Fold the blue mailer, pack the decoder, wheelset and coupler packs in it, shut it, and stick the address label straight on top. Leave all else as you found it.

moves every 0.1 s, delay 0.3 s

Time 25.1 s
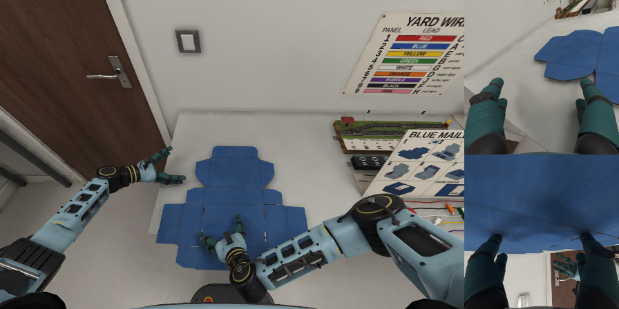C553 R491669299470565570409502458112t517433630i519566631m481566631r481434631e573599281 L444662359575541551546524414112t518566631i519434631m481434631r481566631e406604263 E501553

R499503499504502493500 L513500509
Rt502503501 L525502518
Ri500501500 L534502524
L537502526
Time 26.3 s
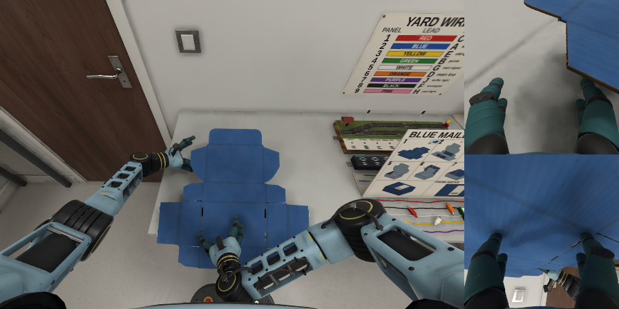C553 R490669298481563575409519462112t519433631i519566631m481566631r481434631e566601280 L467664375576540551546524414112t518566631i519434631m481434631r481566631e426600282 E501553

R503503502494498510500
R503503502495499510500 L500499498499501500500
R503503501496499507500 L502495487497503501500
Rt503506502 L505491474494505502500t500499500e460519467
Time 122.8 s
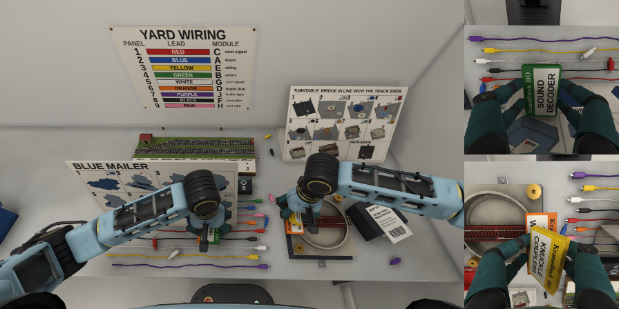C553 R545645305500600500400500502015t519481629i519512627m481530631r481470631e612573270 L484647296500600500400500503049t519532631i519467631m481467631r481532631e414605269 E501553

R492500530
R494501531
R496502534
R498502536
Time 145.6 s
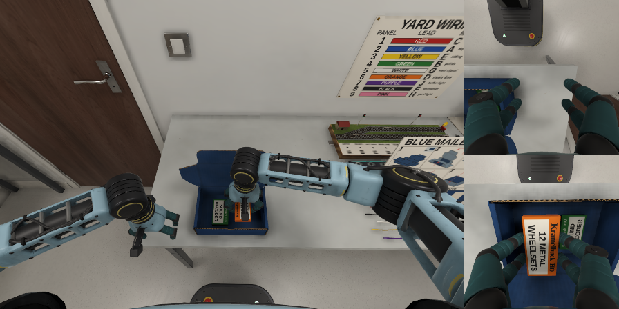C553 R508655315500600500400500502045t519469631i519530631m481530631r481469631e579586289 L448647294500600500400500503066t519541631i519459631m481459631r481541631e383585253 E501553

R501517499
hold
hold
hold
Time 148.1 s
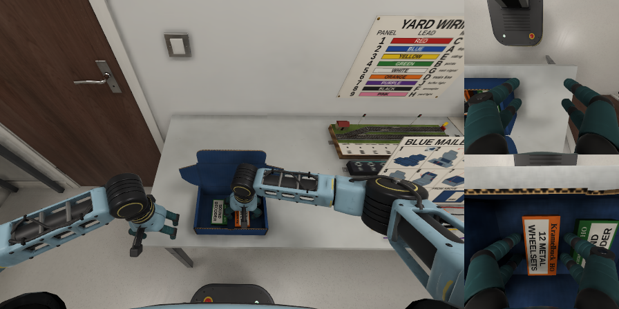C553 R509670316500600500400500502064t519461631i519541631m481538631r481460631e575591287 L448647294500600500400500503066t519541631i519459631m481459631r481541631e383585253 E501553

R519449484t500499500
R539463479t500498500i500501500m500502500r500498500
R553480477
R559491477t500498500i500502500m500502500r500498500
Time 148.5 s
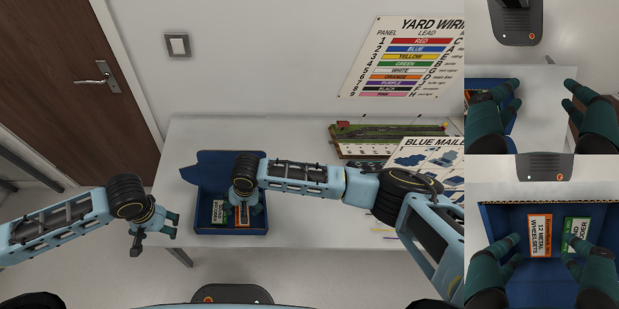C553 R508654314500600501400500502064t519461631i519540631m481539631r481461631e579587289 L448647294500600500400500503066t519541631i519459631m481459631r481541631e384585253 E501553

R560496478r500498500e551482471
R560497479t500498500i500502500m500502500r500498500
R560499480r500498500
R560500481t500498500i500502500m500502500r500498500
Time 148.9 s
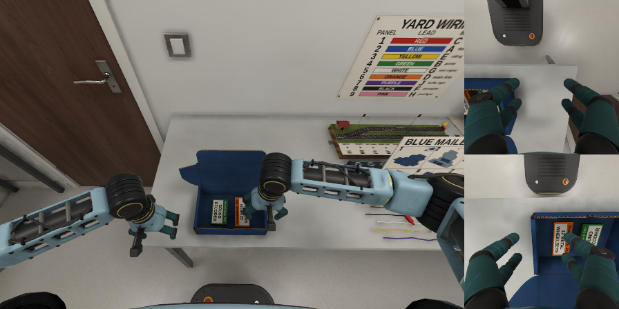C553 R525647306499600501400499502067t519458631i519541631m481541631r481459631e595582283 L448647294500600500400500503066t519541631i519459631m481459631r481541631e383585253 E501553

R560500481499501499500m500502500r500498500
R550500484
R531500489
hold
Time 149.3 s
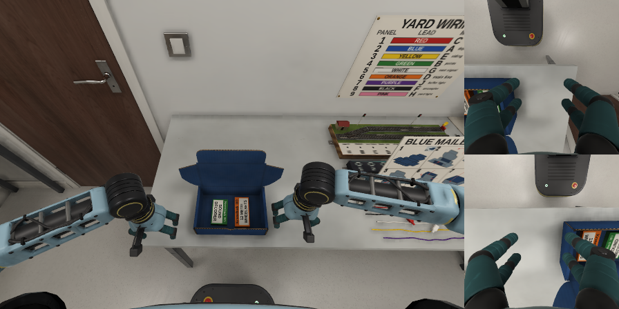C553 R545646300499600501400499502070t519457631i519543631m481543631r481457631e611574270 L448646294500600500400500503066t519541631i519459631m481459631r481541631e383585253 E501553

hold
hold
hold
hold
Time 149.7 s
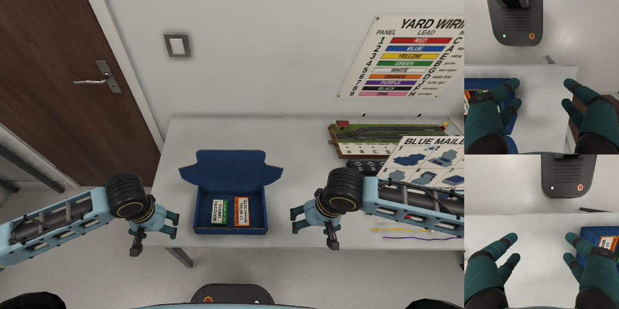C553 R555647296500600500400500503071t519456631i519544631m481544631r481456631e619569260 L448646294500600500400500503066t519541631i519459631m481459631r481541631e383585254 E501553

hold
hold
R499499499
hold
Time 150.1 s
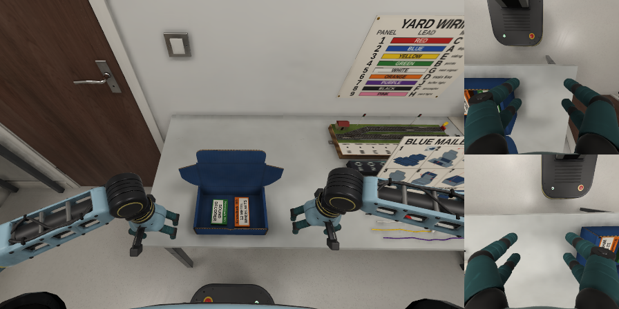C553 R556647296500600500400500503071t519456631i519544631m481544631r481456631e619569260 L448646294500600500400500503066t519541631i519459631m481459631r481541631e383585253 E501553

hold
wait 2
B500498500
B501493500
B501488500
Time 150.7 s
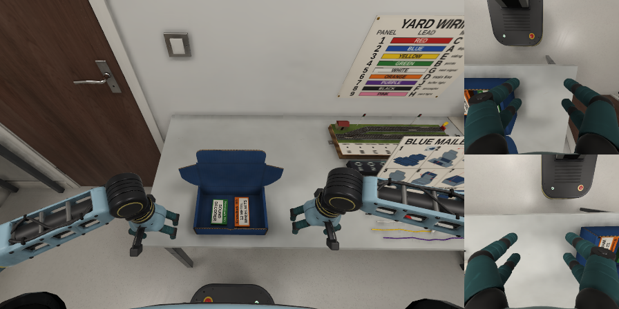C553 R555646296500600500400500503071t519456631i519544631m481544631r481456631e619569260 L448646294500600500400500503066t519541631i519459631m481459631r481541631e383585253 E501553

B501483500
B502478500
B503472500
B503468500
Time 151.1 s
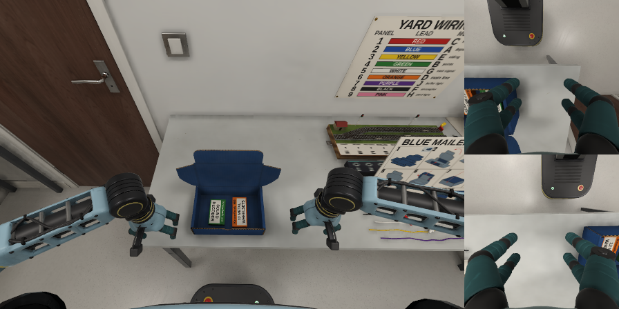C553 R556646296501600500400501503072t519456631i519544631m481544631r481456631e619569260 L448647294500600500400500503066t519541631i519459631m481459631r481541631e383585253 E501553

B503464500
B504460501
B504455501
B505451500
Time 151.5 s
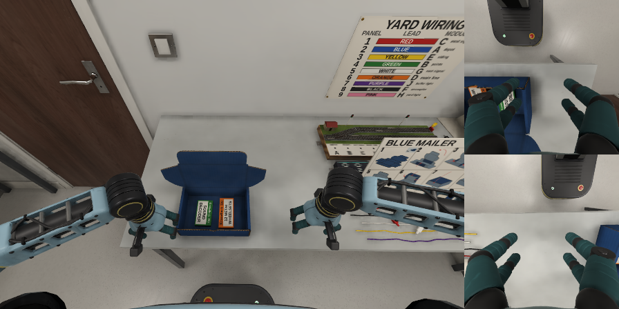C553 R556646296500600500400500503072t519456631i519544631m481544631r481456631e617569260 L448647294500600500400500503066t519541631i519459631m481459631r481541631e382585253 E501553

B505447500
B505444500
B505441501
B506438501
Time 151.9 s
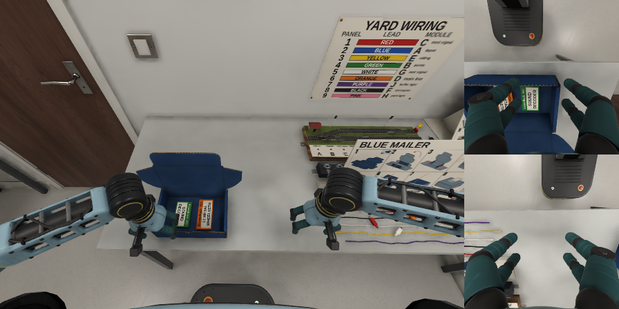C553 R556646296500600500400500503072t519456631i519544631m481544631r481456631e617569260 L448647294500600500400500503066t519541631i519459631m481459631r481541631e381585253 E501553

B506436500
B506434500
B506431500
B507429501
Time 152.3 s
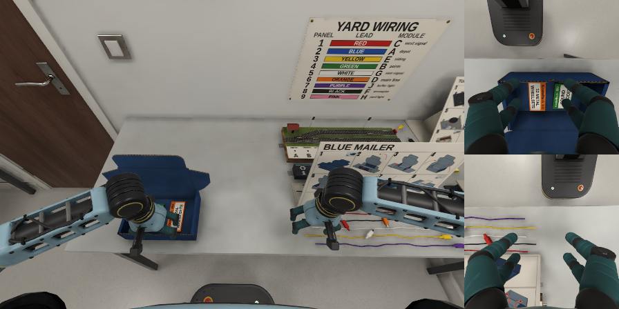C553 R556646296500600500400500503072t519456631i519544631m481544631r481456631e616569260 L448646294500600500400500503066t519541631i519459631m481459631r481541631e380585253 E501553

B507429501
B507428500
B506427500
B507427500
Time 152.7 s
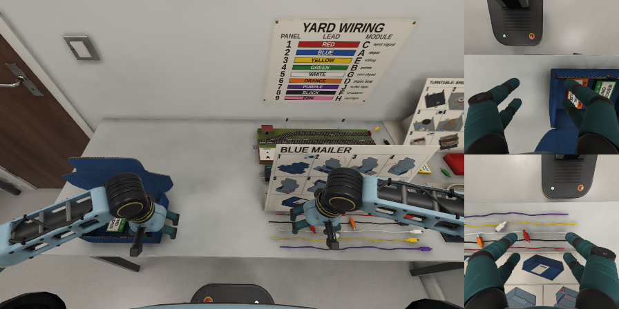C553 R555646296500600500400500503072t519456631i519544631m481544631r481456631e615569260 L448646294500600500400500503066t519541631i519459631m481459631r481541631e380585253 E501553

B507428501
B507428501
B506429501
B506430500
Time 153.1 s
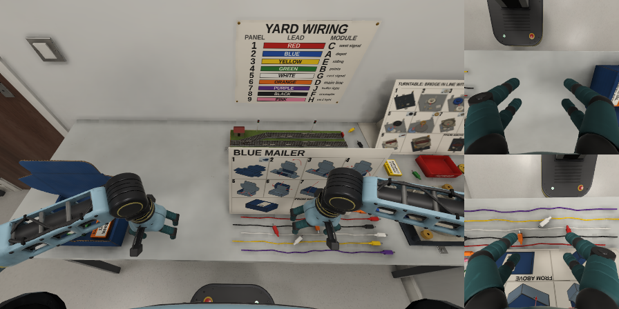C553 R555646296500600500400500503072t519456631i519544631m481544631r481456631e615569260 L448646294500600500400500503066t519541631i519459631m481459631r481541631e379585253 E501553

B506432500
B506433500
B506436500
B506439501
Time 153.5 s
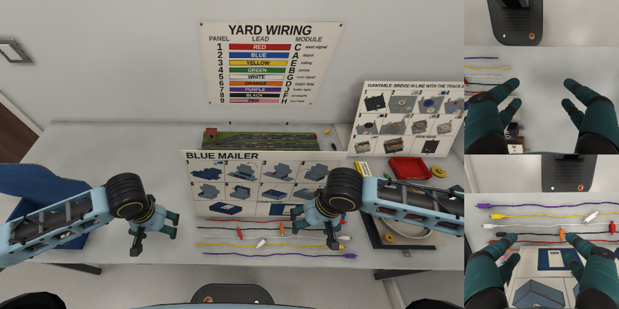C553 R555646296500600500400500503072t519456631i519544631m481544631r481456631e615569260 L448646294500600500400500503066t519541631i519459631m481459631r481541631e379585253 E501553

B506442501
B505445500
B505448500
B504452500
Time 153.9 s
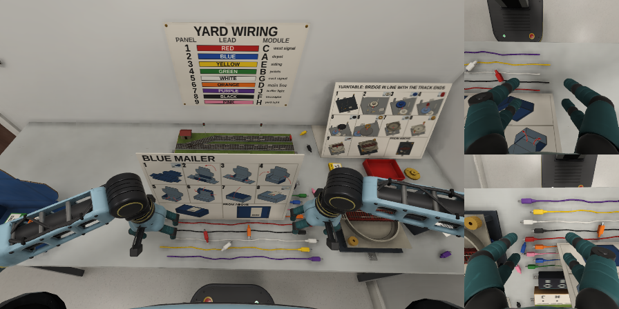C553 R555647296500600500400500503072t519456631i519544631m481544631r481456631e615569260 L448646294500600500400500503066t519541631i519459631m481459631r481541631e380585253 E501553

B504456500
B504460500
B504465501
B503470501
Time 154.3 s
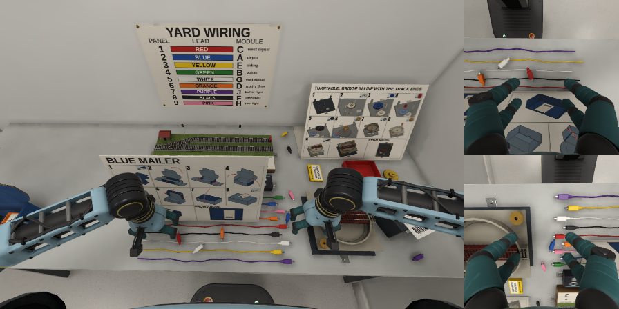C553 R555647296500600500400500503072t519456631i519544631m481544631r481456631e616569260 L448646294500600500400500503066t519541631i519459631m481459631r481541631e380585253 E501553

B502474500
B502479500
B501484500
B501489500
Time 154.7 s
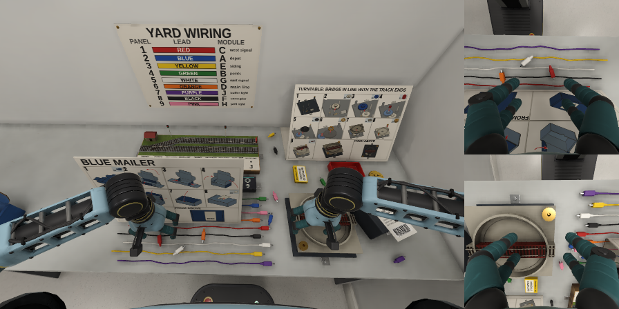C553 R555647296500600500400500503072t519456631i519544631m481544631r481456631e617569260 L447646294500600500400500503066t519541631i519459631m481459631r481541631e381585253 E501553

B500494500
hold
hold
hold
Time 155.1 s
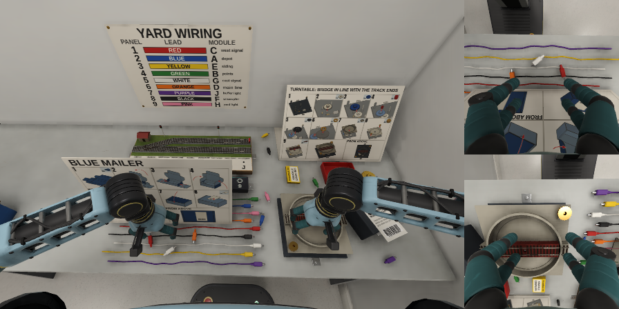C553 R555647296500600500400500503072t519456631i519544631m481544631r481456631e618569260 L447646294500600500400500503066t519541631i519459631m481459631r481541631e382585253 E501553

hold
hold
R502501522
R504501545500501500500
